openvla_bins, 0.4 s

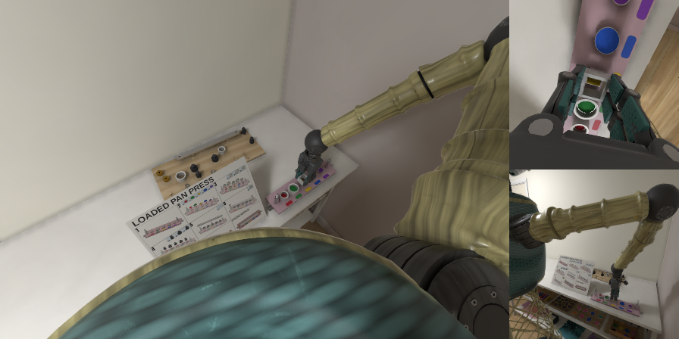R 221 35 939, 0 58 82, 59 66 -46, 37. Base. Head -20 54. Camera 852, 0 -58 -81

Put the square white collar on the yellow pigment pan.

130 131 131 128 128 127 70 128 128 128 128 128
